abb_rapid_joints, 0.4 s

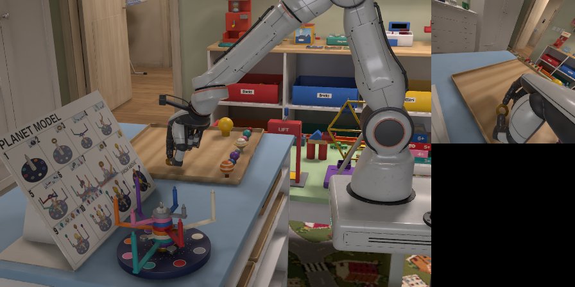R joints 1 12 121 -69 37 110, 632 -92 27, 24 11 -97, 40 -92 0, 14, tips 25 41 155, 25 90 156, 9 62 93, -14 58 84, -30 58 75. Torso joints 358. Base. Camera 268 1311 590, 16 -93 -33, -99 -16 -2
MoveAbsJ [0.8,12.0,121.1,-69.5,37.0,109.5], vmax, fine, tool0;
g_MoveTo 13.8;
Set_thumb [24.6,40.7,154.8];
Set_index [25.2,90.0,156.1];
Set_middle [8.8,61.7,93.3];
Set_ring [-13.5,57.5,83.6];
Set_little [-30.2,57.8,75.3];
Set_torso [358.1];
Set_base [0.0,0.0,0.0];

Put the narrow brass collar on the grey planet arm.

MoveAbsJ [-10.3,7.1,122.2,-66.1,45.7,107.1], vmax, fine, tool0;
g_MoveTo 0.4;
Set_thumb [25.4,50.1,151.3];
Set_index [26.3,81.4,152.6];
Set_middle [8.8,63.3,89.6];
Set_ring [-14.4,59.2,79.9];
Set_little [-30.3,59.1,72.3];
